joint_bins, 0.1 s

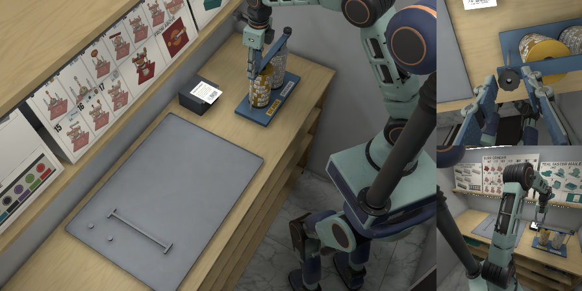R joints -37 29 -15 92 8 60 158, 499 227 255, 0 0 -100, 66 -75 0, 39. Torso joints 386. Base. Camera -438 731 1252, 55 -22 -81, -37 -93 0

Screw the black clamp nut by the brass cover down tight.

132 127 134 128 125 128 102 72 128 128 128 128
